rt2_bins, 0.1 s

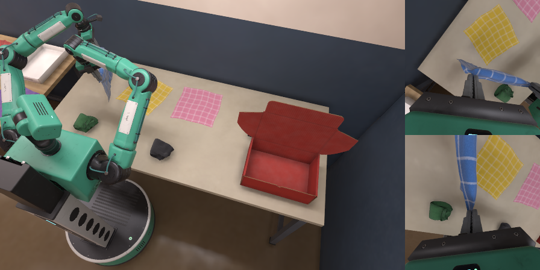R 499 50 1084, 8 -16 -98, 51 -84 18, 2. L 671 145 1122, 9 -16 -98, -86 -51 1, 2. Base. Camera -249 -738 2019, 52 15 -84, 30 -95 1

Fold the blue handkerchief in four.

0 139 130 128 124 126 141 247 133 138 128 124 126 141 244 128 128 128
